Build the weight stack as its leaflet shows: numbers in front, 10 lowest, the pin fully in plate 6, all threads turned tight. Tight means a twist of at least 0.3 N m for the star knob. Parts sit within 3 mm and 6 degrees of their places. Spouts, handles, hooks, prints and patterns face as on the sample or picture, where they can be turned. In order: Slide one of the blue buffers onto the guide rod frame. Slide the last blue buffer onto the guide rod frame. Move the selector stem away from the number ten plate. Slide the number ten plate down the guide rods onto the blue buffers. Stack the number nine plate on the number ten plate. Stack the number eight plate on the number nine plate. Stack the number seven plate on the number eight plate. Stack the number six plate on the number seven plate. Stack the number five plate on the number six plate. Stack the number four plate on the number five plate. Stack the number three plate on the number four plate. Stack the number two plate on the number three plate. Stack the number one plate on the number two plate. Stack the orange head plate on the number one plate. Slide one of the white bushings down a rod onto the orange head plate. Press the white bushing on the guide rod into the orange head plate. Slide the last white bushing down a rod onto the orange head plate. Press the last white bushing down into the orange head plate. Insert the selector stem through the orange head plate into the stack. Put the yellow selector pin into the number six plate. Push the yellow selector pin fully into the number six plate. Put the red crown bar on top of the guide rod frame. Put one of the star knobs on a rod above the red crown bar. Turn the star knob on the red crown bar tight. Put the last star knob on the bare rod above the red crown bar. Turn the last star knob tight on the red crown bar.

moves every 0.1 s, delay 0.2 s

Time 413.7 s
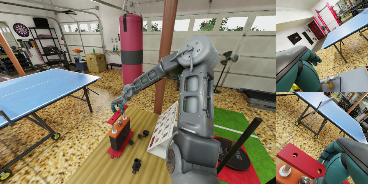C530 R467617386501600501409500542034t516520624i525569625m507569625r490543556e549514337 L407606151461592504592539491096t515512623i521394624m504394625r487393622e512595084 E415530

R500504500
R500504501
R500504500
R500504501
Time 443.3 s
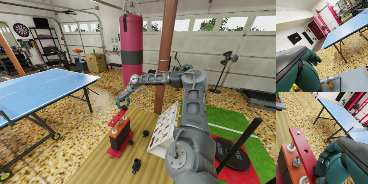C530 R475616402501600499402500480031t510523624i525569625m508570625r490543556e565545355 L407606151461592504592539491096t515512623i521394624m504394625r487393622e512595084 E415530

R500500501500507500500t514541482
R500500501500507500500e502497497
R500500501500507500500
R500500501500507500500
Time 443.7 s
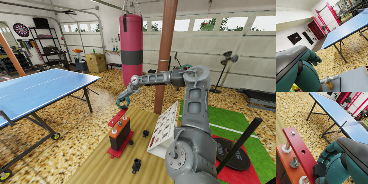C530 R475616402500600499400500493031t511523624i525569625m508570625r490543556e566542354 L408606151461592504592539491096t515512623i521394624m504394625r487393622e512595084 E415530

R499500501500507500500t515541482i496480493m497477490
R500500500500499500500
Rt517541481
hold
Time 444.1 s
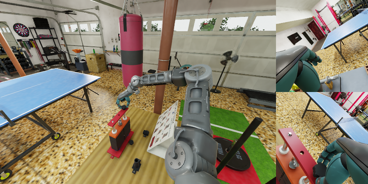C530 R475616402500600499400500501031t511523624i525569625m508570625r490543556e566540352 L407606151461592504592539491096t515512623i521394624m504394625r487393622e512595084 E415530

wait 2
Rt514534487i496483495m498482493
Rt506514497i498494498m499493498
Rt500499500i500501500m500501500
Rt500497500i501503500m501503500
Rt501496500i501505500m500505500
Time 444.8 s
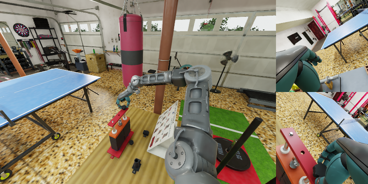C530 R475616401500600499400500497033t511522624i525570625m507571625r490543556e566542353 L407606151461592504592539491096t515512623i521394624m504394625r487393622e512595084 E415530

Rt503492500i499509500m500508500r500498504
Rt503494500i499506500m499505500r500497506
Rt503498500i498502500m499501499r500497507
R500498500t502496501i499504501m499503500r500499506
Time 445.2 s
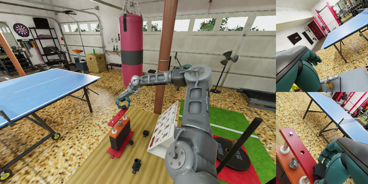C530 R475616402500600499400500498046t513516624i525577625m507578626r490542558e566541353 L407606151461592504592539491096t515512623i521394624m504394625r487393622e512595084 E415530

R500488500i499504500m500504500
R500476500t500497500
R500471501r500500501
R500473500
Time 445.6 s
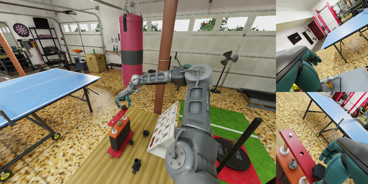C530 R475613402500600499400500499055t515511625i524581625m506581625r490540565e567541352 L407606151461592504592539491096t515512623i521394624m504394625r487393622e512595084 E415530

R500483500
hold
R500500500
hold
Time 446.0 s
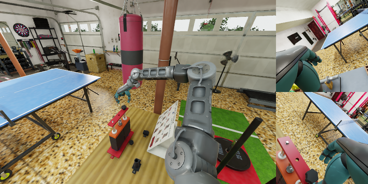C530 R475604402500600499400500499056t515511624i523582625m506582625r490540566e567537350 L407606151461592504592539491096t515512623i521394624m504394625r487393622e512595084 E415530

hold
B500500491
B500500474
B500500455
B500500442
B500500437
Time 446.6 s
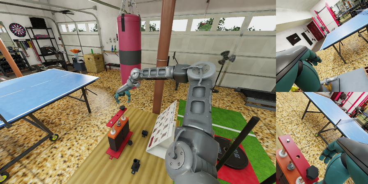C530 R475604402500600499400500499056t515511624i524582625m506582625r490540566e567537350 L407606151461592504592539491096t515512623i521394624m504394625r487393622e512595084 E415530

B500500440
B500500450
B500500467
hold
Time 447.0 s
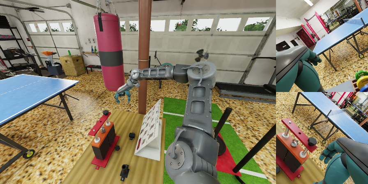C530 R475604402500600499400500499056t515511624i523582625m506582625r490540566e567537350 L407606151461592504592539491096t515512623i521394624m504394625r487393622e512595084 E415530

hold
hold
hold
hold
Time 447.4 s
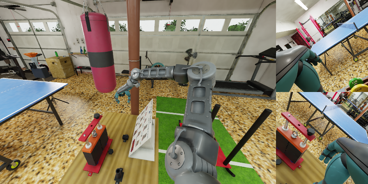C530 R475604402500600499400500499056t515511624i523582625m506582625r490540566e567537350 L407606151461592504592539491096t515512623i521394624m504394625r487393622e512595084 E415530

R497508495500504500500t500498500i500502500m500502500
R494518490500509500500t500497500i500503500m500503500
R490528485500514500500
R488534482500517500500
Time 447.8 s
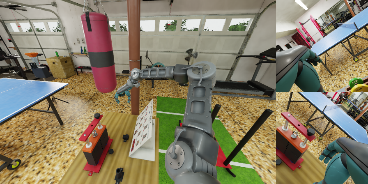C530 R475605401500600499400500500057t515511624i523582625m506583625r490540566e567537350 L407606151461592504592539491096t515512623i521394624m504394625r487393622e512595084 E415530

R487538479500519500500
R486539478500520500500
R486538478500520500500
R486538479501519500500
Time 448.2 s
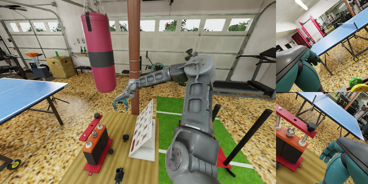C530 R470618394500600499403501523062t515508624i524585625m506585625r490540566e561529348 L407606151461592504592539491096t515512623i521394624m504394625r487393622e512595084 E415530

R486538479501519500500
R485539478500519500500e427488488
R485539478500520501500e432500491
R487540479500520500500e440509495
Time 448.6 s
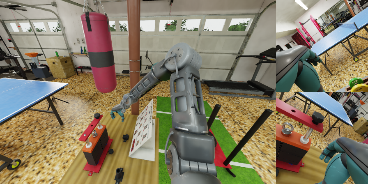C530 R464634385500600499413501549062t515508624i524585625m506585625r490540566e537518343 L407606151461592504592539491096t515512623i521394624m504394625r487393622e512595084 E415530

R487540479500520500500e449517499
R486540479500520500500e458523505
R486540478501520500500e468529511
R487539478500520500500e477535518
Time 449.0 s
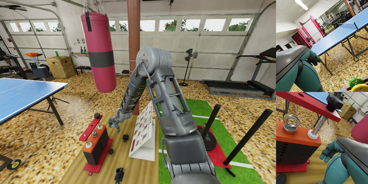C530 R458650377500600499429500571062t515508624i524585625m506585625r490540566e512521341 L407606151461592504592539491096t515512623i521394624m504394625r487393622e512595084 E415530

R487539479500520500500e485541522
R488536481500519500500e490544523
R490529484500515500500e495540520
R493520488500511500500e500531516
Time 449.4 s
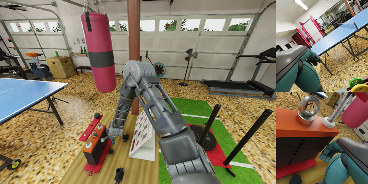C530 R453666368500600500452500588062t515508624i524585625m506585625r490540566e501535347 L407606151461592504592539491096t515512623i521394624m504394625r487393622e512595084 E415530

R496511494e502519510
hold
hold
hold
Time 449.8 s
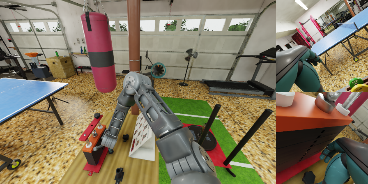C530 R450675363500600500467500594062t515508624i524585625m506585625r490540566e500548354 L407606151461592504592539491096t515512623i521394624m504394625r487393622e512595084 E415530

R500512500t500503500i500497500m500497500
R500524500t500506500m500498500
R501531500t500504500i500496500m500496500e487526502
R500528500t500506500i500497500e487522500
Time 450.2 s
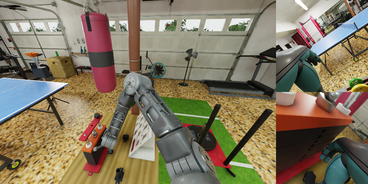C530 R449676363500600500467500594061t515509624i524584625m506585625r490540566e500549354 L407606151461592504592539491096t515512623i521394624m504394625r487393622e512595084 E415530

R499524501t500500501i500500501m500499500e489519499
R499519501t500499500i500500501m500499500
R500512500t500498500
R500505500i500499500
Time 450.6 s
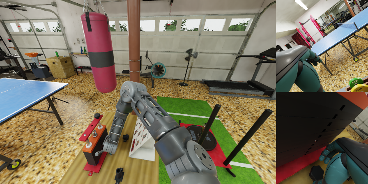C530 R450687363500600500467500594052t515514624i523581625m506581625r490540566e495559355 L407606151461592504592539491096t515512623i521394624m504394625r487393622e512595084 E415530

R500502500
hold
hold
Rt500505500i500495500m500495500
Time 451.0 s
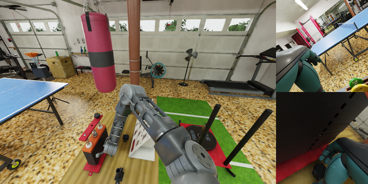C530 R450691363500600500467500594053t515513624i523581626m506581625r490540566e494562355 L407606151461592504592539491096t515512623i521394624m504394625r487393622e512595084 E415530

hold
Rt500505500i500495500m500495500
Rt500504500i500494500m500495500
Rt500504500i500493500m500495500
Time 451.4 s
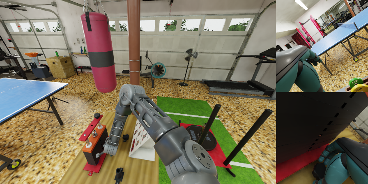C530 R450691363500600500467500594045t515517624i523576626m506576625r490540566e494562355 L407606151461592504592539491096t515512623i521394624m504394625r487393622e512595084 E415530

Rt500504500i500493500m500495500
Rt500504500i500493499m500495500
Rt500499500i500499499m500498500
Rt501507499i500496499m500498499
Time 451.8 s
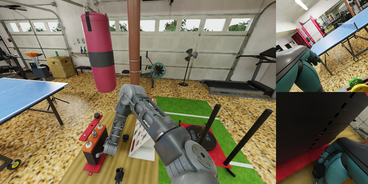C530 R450691363500600500467500594036t515519625i524570626m506571625r490540566e494562355 L407606151461592504592539491096t515512623i521394624m504394625r487393622e512595084 E415530

Rt501515497i499493498m500496498r500500497
Rt502520496i499490498m500493498
Rm500493498r500500497
Ri499489498m499492498r500500497
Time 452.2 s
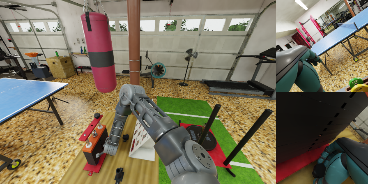C530 R450691363500600500467500594034t515520624i524569625m506570625r490540565e494562355 L407606151461592504592539491096t515512623i521394624m504394625r487393622e512595084 E415530

hold
Rr500500497
R500498500
R500487500t502518496i498490497r500501497
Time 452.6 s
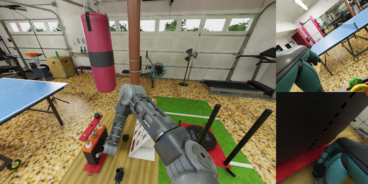C530 R450691363500600500467500594033t515521624i525568626m506569625r490540561e494562355 L407606151461592504592539491096t515512623i521394624m504394625r487393622e512595084 E415530

R500474500e511479501
R500459500e517467500
R500449500r500501498e520458496
R500443500e522453492
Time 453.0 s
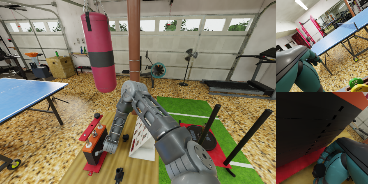C530 R450684363500600500467500594033t515521624i524568626m506569625r490541558e496558355 L407606151461592504592539491096t515512623i521394624m504394625r487393622e512595084 E415530

R500442500e524453489
R500442500e533460492
R500442500e536465492
R500441500e540471494
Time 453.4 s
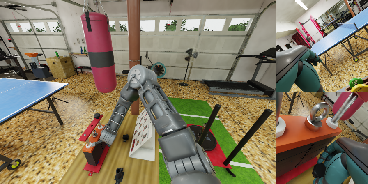C530 R449662363500600500467500594033t515521624i524568626m506569625r490542556e505540353 L407606151461592504592539491096t515512623i521394624m504394625r487393622e512595084 E415530

R499440500e543477496
R499442500r500501500e544484497
R500442500e543491498
R499441500e538492496
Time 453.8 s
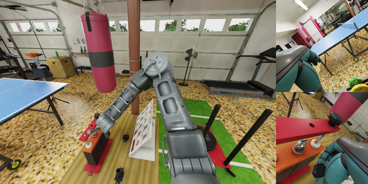C530 R449638363500600500467500594033t515521624i524568626m506569625r490542556e522528350 L407606151461592504592539491096t515512623i521394624m504394625r487393622e512595084 E415530

R497443498500499500500e534498499
R489449493500494500500e523500500
R481458486500488500500e510500500
R474474481500483500500e496500501
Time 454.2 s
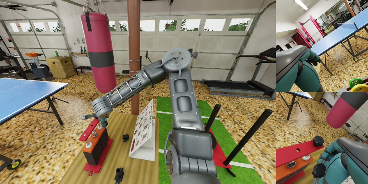C530 R449614362500600500465500594033t515521624i524568626m506569625r490543556e538524349 L407606151461592504592539491096t515512623i521394624m504394625r487393622e512595084 E415530

R469489477500481500500
R468498476500480500500
R468501476500480500500
R471503479500482500500
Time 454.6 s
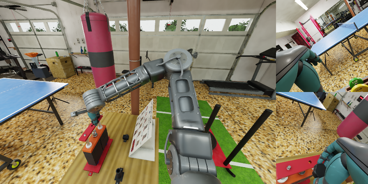C530 R438605354500600500444500583033t515521624i524568626m506569625r490543556e538525350 L407606151461592504592539491096t515512623i521394624m504394625r487393622e512595084 E415530

R476506483499485500500
R485512489499490501500
R493516494500495501500
R498512498500498500500
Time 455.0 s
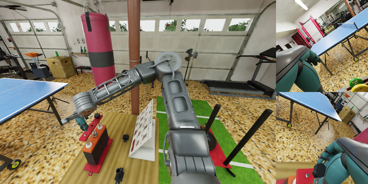C530 R428606347501600500428501569033t515521624i524568626m506569625r490543556e530528352 L407606151461592504592539491096t515512623i521394624m504394625r487393622e512595084 E415530

hold
hold
hold
R500501500
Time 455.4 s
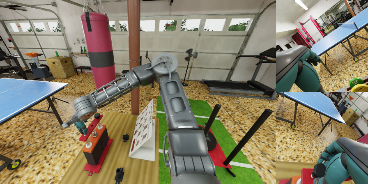C530 R426611346500600499424501565033t515521624i524568626m506569625r490543556e527530353 L407606151461592504592539491096t515512623i521394624m504394625r487393622e512595084 E415530

R499504500
R499506500
R500506500
R500506500e498499498
R500506501
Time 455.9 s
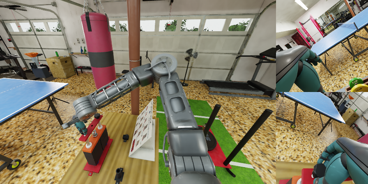C530 R425612346500600499424501565033t515521624i524568626m506569625r490543556e527530353 L407606151461592504592539491096t515512623i521394624m504394625r487393622e512595084 E415530

R500506500
R500505500
hold
R500500500
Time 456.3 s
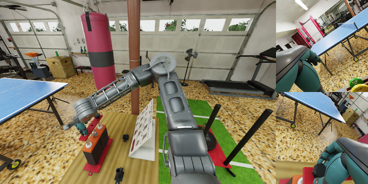C530 R425614346500600499424501565033t515521624i524568626m506569625r490543556e526530353 L407606151461592504592539491096t515512623i521394624m504394625r487393622e512595084 E415530

hold
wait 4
R500500501500504501500
R500501501500509501500
R500501501500514500500t500519496m501493498
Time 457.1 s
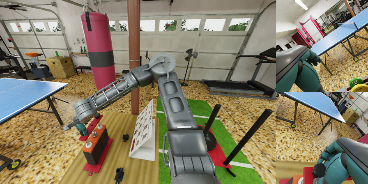C530 R425614346500600499425501566033t515521624i524568625m505569625r490543556e526530353 L407606151461592504592539491096t515512623i521394624m504394625r487393622e512595084 E415530

R500501501500517500500
R500501500500518500500
R500501500500519500500
R500500501500519500500e483498493
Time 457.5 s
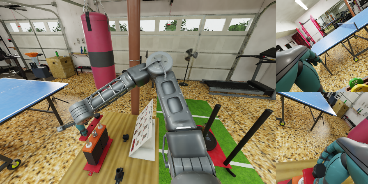C530 R425614346499600499439500579033t514520624i524568625m506569625r490543556e522528350 L407606151461592504592539491096t515512623i521394624m504394625r487393622e512595084 E415530

R500499501500518500500t504519496i498490498e486504499
R500498500500514500500
R500497500500510500500t504516497i498492498m500494498
Ri498491498
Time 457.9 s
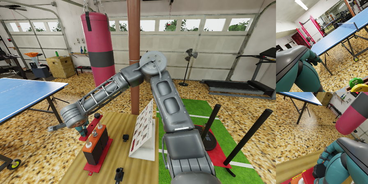C530 R425614346499600499461500592033t514521624i524568626m507569625r490543556e516527348 L407606151461592504592539491096t515512623i521394624m504394625r487393622e512595084 E415530

R500498500500502500500t503518496i498490497
Rt502519495i498489497m500493497
hold
R500500500
